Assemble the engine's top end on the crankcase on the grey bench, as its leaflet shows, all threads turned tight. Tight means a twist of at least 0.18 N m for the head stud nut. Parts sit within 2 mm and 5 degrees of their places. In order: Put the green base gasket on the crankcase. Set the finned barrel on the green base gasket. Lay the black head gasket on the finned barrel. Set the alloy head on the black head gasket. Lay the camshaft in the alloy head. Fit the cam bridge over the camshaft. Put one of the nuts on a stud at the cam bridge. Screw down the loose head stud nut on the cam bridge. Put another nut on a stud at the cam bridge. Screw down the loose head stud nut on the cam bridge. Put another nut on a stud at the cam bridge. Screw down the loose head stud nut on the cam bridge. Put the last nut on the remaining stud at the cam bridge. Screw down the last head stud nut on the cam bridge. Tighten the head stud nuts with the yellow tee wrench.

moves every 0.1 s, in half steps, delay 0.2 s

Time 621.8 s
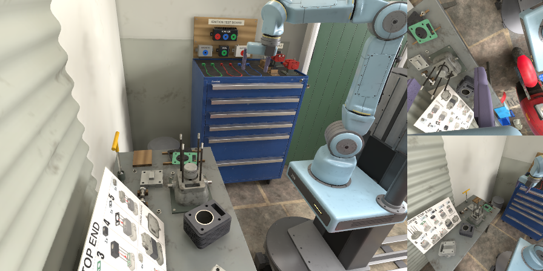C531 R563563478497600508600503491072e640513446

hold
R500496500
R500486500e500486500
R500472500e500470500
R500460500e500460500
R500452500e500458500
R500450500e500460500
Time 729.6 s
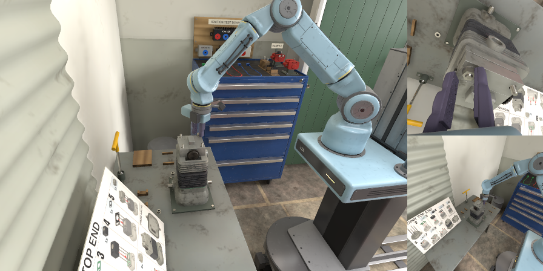C531 R504614439499600501578501438021e564513462

R507502505500404500500
R507502507500392500500
R503500508500390500500e497528556
R499500510500390498500e495536558
R495500509500390500500e493538554
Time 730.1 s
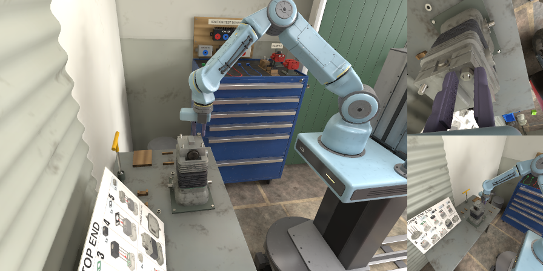C531 R506614440499600501598500518021e564518474

R495500507498392500500e494540550
R495500507500392500500e492544545
R491502505500390500500e491548543
R490500503500390500500e489550539
R490500501500390500500e490552535
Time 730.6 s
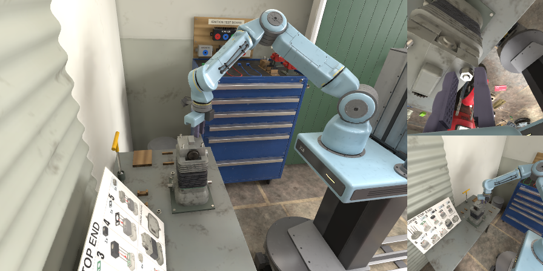C531 R504614442500600501534499594021e562529488

R492502499500390500500e488554529
R490502497500388498500e489554525
R490500497500390498500e487554521
R493500493500390500500e488556519
R495502491500390500500e488556515
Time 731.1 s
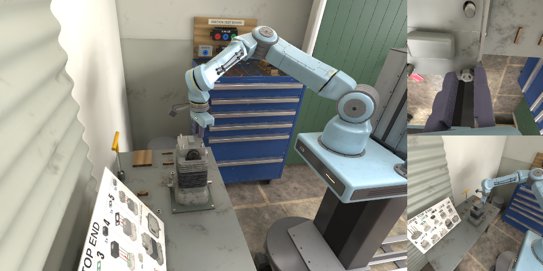C531 R502614442500600501444499583021e560541495

R495502491500390500500e489554511
R497500492500390500500e489552507
R501500490500388500500e489554505
R503500490500390500500e490552503
R503500490500392500500e492554503
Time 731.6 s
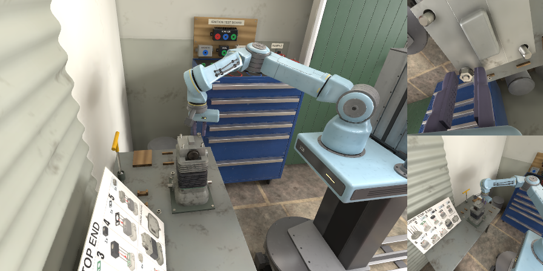C531 R501614439500600501402500481021e556559499

R505502491500390500500e492556501
R507502493502390500500e494548499
R509500495502388500500e494548497
R509500495500390500500e494554497
R508500497500390500500e496550498
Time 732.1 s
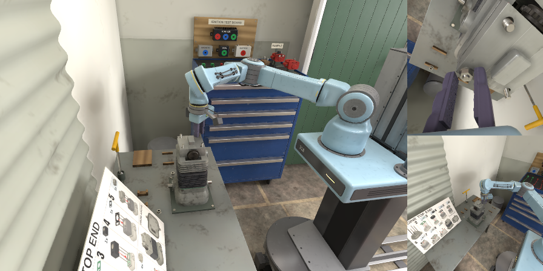C531 R502614437500600501466501406021e554573499

R510502501500392500500e499552496
R507502505500390500500e500554496
R503498508500392500500e501548494
R501504508500414500479
R500500504500456500500
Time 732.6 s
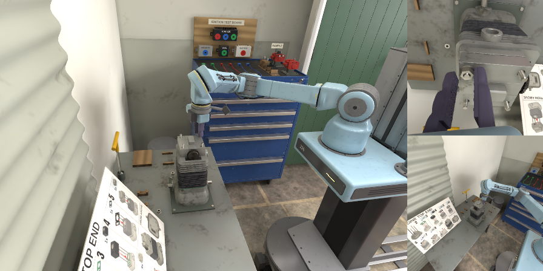C531 R504614438500600501565501424021e554587498

R500500502
hold
hold
hold
R500500500500500500500
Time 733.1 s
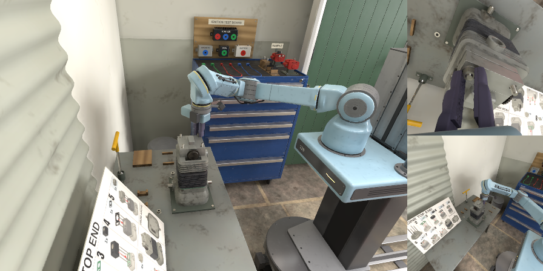C531 R504614438500600501579501438012e554589497

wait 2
R498500500500546500500
R496500498500594500500e503462510
R496500500500612500500
R496500500500612500500e503446510
R496500500500612498500e503448506
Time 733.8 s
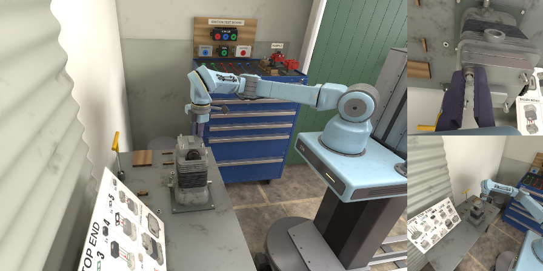C531 R504614438500600501545501410012e554585498

R496500500500612498500
R496500502500612500500e504446502
R498500502500610498500
R498500502500610498500e506446499
R498500502500612500500
